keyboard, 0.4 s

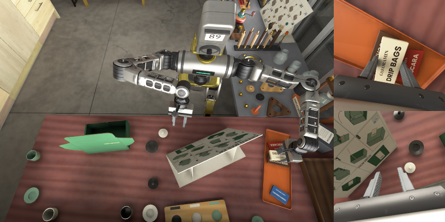R 41 801 345, -6 93 -37, -99 0 16, 40. L 606 971 222, 0 100 -1, 7 1 100, 53. Base. Camera 1014, -2 89 46, 100 3 0

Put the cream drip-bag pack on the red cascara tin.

L> d13 f11 w50 q7 x1
